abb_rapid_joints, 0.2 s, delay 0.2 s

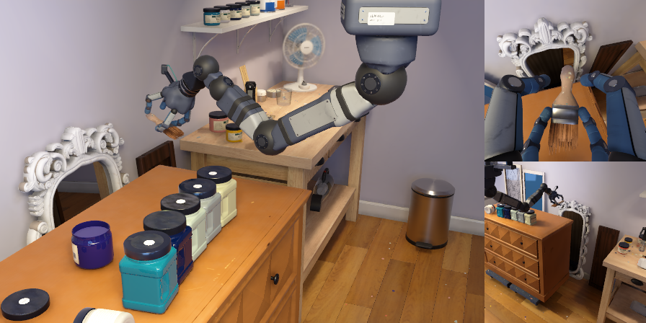R joints -58 51 82 -1 -84 136, 367 585 321, 40 63 -67, 35 -78 -53, 70, tips 0 -43 146, 43 0 147, 0 43 147, -43 0 146. Torso joints 556. Base. Camera -1191 173 775, 93 10 -35, 11 -99 0
MoveAbsJ [-57.7,50.6,81.8,-1.4,-84.4,136.3], vmax, fine, tool0;
g_MoveTo 70.0;
Set_thumb [0.0,-42.8,146.4];
Set_index [43.0,0.0,146.6];
Set_middle [-0.1,43.2,146.5];
Set_ring [-43.2,-0.1,146.2];
Set_torso [556.2];
Set_base [0.0,0.0,0.0];

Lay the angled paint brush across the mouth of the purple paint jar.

MoveAbsJ [-57.8,50.6,81.8,-0.7,-84.4,135.7], vmax, fine, tool0;
g_MoveTo 54.9;
Set_thumb [0.0,-43.7,146.4];
Set_index [43.6,0.0,146.3];
Set_middle [-8.0,32.3,144.5];
Set_ring [-32.6,6.2,144.0];
Set_base [-21.8,0.0,0.9];
